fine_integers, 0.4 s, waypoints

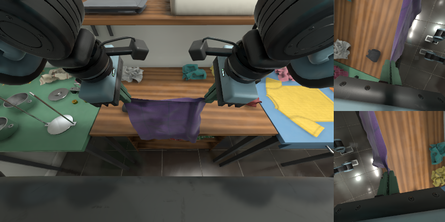R 409 -119 1039, 29 10 -95, 96 -3 29, 2. L 408 115 1040, 28 -10 -95, -96 -4 -28, 2. Base. Head 0 54. Camera 197 0 1271, 58 0 -81, 0 -100 0
40922,-11930,103906,21277,20864,4255,225,40776,11468,104008,-21373,20805,-4130,176,0,0,0,16,9491

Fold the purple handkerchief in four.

40207,-12001,98831,21588,21274,3615,0,40100,11544,98973,-21680,21178,-3574,0,5,-1,0,6,9482
